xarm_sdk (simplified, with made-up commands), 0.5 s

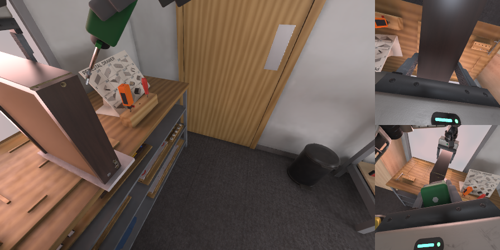R 380 67 543, 26 87 -41, 92 -10 37, 42. L 521 386 418, 3 6 -100, -88 47 0, 87. Base. Camera 124 -8 541, 75 -8 -66, -10 -99 0
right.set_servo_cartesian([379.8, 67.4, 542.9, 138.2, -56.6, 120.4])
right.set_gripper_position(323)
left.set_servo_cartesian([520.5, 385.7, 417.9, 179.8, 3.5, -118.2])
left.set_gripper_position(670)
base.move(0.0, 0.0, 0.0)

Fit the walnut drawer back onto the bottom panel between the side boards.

right.set_servo_cartesian([379.4, 66.9, 543.9, 137.9, -56.7, 120.7])
right.set_gripper_position(245)
left.set_servo_cartesian([519.1, 386.3, 415.3, 180.1, 3.0, -117.7])
left.set_gripper_position(506)
